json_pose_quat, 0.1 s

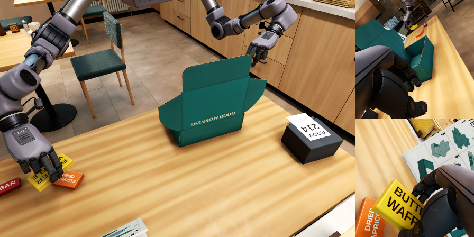R 524 -679 96, 12 -14 -98, 95 31 8, 52, tips 15 12 125, 23 79 126, 5 79 125, -12 42 56, -28 39 52. L 532 141 132, 1 -31 -95, -5 95 -31, 26, tips 15 -26 125, 22 -67 125, 5 -67 126, -11 -40 66, -27 -38 59. Base. Camera 1019 -598 567, -62 44 -66, 61 79 -4
{"right": {"position": [0.524, -0.679, 0.096], "rotation": [0.093, 0.588, 0.803, -0.021], "gripper": 0.052, "thumb": [0.015, 0.012, 0.125], "index": [0.023, 0.079, 0.126], "middle": [0.005, 0.079, 0.125], "ring": [-0.012, 0.042, 0.056], "little": [-0.028, 0.039, 0.052]}, "left": {"position": [0.532, 0.141, 0.132], "rotation": [0.003, -0.028, 0.987, -0.156], "gripper": 0.026, "thumb": [0.015, -0.026, 0.125], "index": [0.022, -0.067, 0.125], "middle": [0.005, -0.067, 0.126], "ring": [-0.011, -0.040, 0.066], "little": [-0.027, -0.038, 0.059]}, "base": [0.000, 0.000, 0.000]}

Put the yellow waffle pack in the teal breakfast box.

{"right": {"position": [0.527, -0.622, 0.109], "rotation": [0.063, 0.516, 0.854, -0.012], "gripper": 0.038, "thumb": [0.016, 0.030, 0.122], "index": [0.023, 0.069, 0.124], "middle": [0.005, 0.070, 0.123], "ring": [-0.011, 0.041, 0.056], "little": [-0.027, 0.039, 0.052]}, "left": {"position": [0.533, 0.141, 0.133], "thumb": [0.015, -0.027, 0.125]}}
